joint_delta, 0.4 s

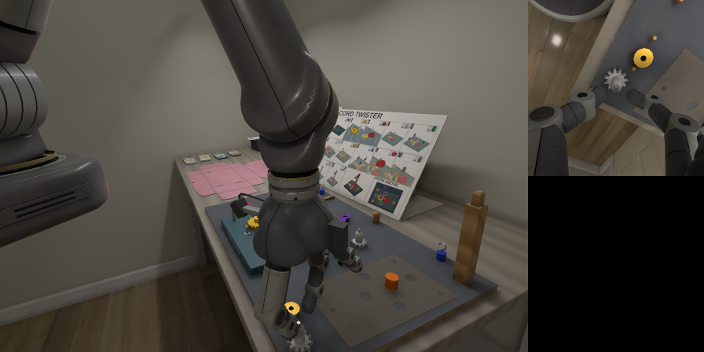R joints 61 33 -11 124 7 29 -83, 199 -414 77, 0 0 -100, 99 -14 0, 26, tips 0 -26 176, 30 124 157, 0 24 178, -30 123 158. Torso joints 805. Base. Camera -63 -547 374, 79 52 -32, 53 -85 -8

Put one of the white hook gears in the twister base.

R506535508501552455475490t500505500i500500500m500495500r500502499 B500500500
